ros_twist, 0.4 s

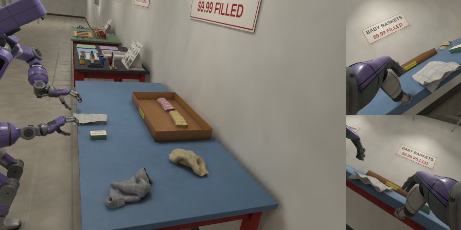R 423 -107 16, 77 31 -57, 56 12 82, 60, tips 15 9 124, 21 84 125, 4 84 125, -13 85 122. L 437 152 52, 63 -23 -74, -74 13 -66, 62, tips 15 -9 124, 21 -87 126, 4 -87 125, -12 -86 121. Base. Camera 427 -1517 694, 34 86 -37, 94 -32 12

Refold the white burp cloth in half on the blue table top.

right_twist: {linear: {x: 0.000, y: 0.000, z: 0.000}, angular: {x: 0.00, y: 0.00, z: 0.00}}
right_gripper: {position: 0.060}
right_thumb: {thumb_x: 0.000, thumb_y: 0.000, thumb_z: 0.000}
right_index: {index_x: 0.000, index_y: 0.000, index_z: 0.000}
right_middle: {middle_x: 0.000, middle_y: 0.000, middle_z: 0.000}
right_ring: {ring_x: 0.000, ring_y: 0.000, ring_z: 0.000}
left_twist: {linear: {x: -0.040, y: 0.008, z: -0.064}, angular: {x: -0.10, y: -0.42, z: -0.06}}
left_gripper: {position: 0.058}
left_thumb: {thumb_x: 0.000, thumb_y: 0.002, thumb_z: 0.000}
left_index: {index_x: 0.001, index_y: -0.003, index_z: 0.000}
left_middle: {middle_x: 0.000, middle_y: 0.006, middle_z: 0.000}
left_ring: {ring_x: 0.000, ring_y: 0.000, ring_z: 0.000}
cmd_vel: {linear: {x: 0.000, y: 0.000}, angular: {z: 0.000}}
